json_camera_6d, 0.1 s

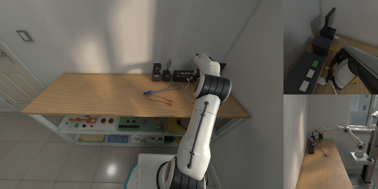R 503 -128 940, -23 39 89, 96 25 14, 0, tips 25 52 155, 26 78 157, 9 64 89, -14 61 80, -31 59 73. Base. Camera 614, 0 -71 -71
{"arm": {"position": [0.503, -0.128, 0.940], "rotation": [0.168, -0.887, 0.429, 0.959, 0.247, 0.136], "gripper": 0.000, "thumb": [0.025, 0.052, 0.155], "index": [0.026, 0.078, 0.157], "middle": [0.009, 0.064, 0.089], "ring": [-0.014, 0.061, 0.080], "little": [-0.031, 0.059, 0.073]}, "base": [0.000, 0.000, 0.000]}

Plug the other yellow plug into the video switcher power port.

{"arm": {"position": [0.503, -0.131, 0.942], "rotation": [0.169, -0.888, 0.427, 0.959, 0.247, 0.135], "gripper": 0.000, "thumb": [0.026, 0.056, 0.153], "index": [0.027, 0.074, 0.154], "middle": [0.009, 0.064, 0.088], "ring": [-0.015, 0.061, 0.079], "little": [-0.030, 0.058, 0.073]}, "base": [0.000, 0.000, 0.000]}
